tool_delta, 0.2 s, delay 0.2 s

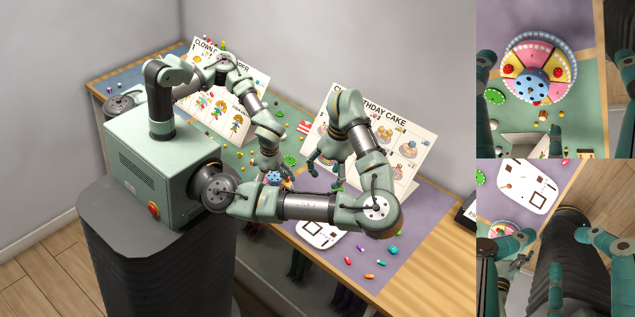R 289 907 912, 0 100 0, -66 0 -75, 53, tips 0 -35 147, 30 17 147, -30 18 146. L 153 1142 1122, 7 99 13, -50 15 -86, 142, tips 0 82 146, 70 -41 147, -71 -41 147. Base. Camera 2018, 3 68 73, 100 -4 0

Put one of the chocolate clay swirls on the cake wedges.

R500500500500500500499t500500500i500500500m500500500 L479493490500500486481t500487500i489506500m511506500 B500500500
